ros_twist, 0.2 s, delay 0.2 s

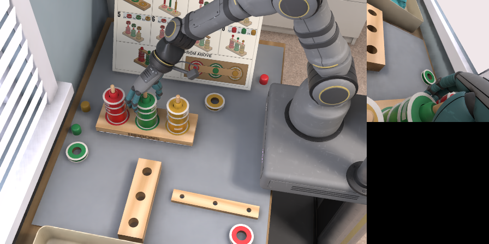R 492 24 884, 3 -2 -100, 76 65 1, 56, tips 13 5 105, 20 73 106, 6 73 106. Base. Camera 296 720 1848, 8 -56 -83, -99 -16 2

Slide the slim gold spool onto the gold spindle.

twist: {linear: {x: -0.004, y: -0.002, z: 0.145}, angular: {x: 0.00, y: 0.00, z: 0.00}}
gripper: {position: 0.078}
thumb: {thumb_x: 0.000, thumb_y: -0.013, thumb_z: 0.000}
index: {index_x: 0.000, index_y: 0.014, index_z: 0.000}
middle: {middle_x: 0.000, middle_y: 0.013, middle_z: -0.001}
cmd_vel: {linear: {x: 0.000, y: 0.000}, angular: {z: 0.00}}
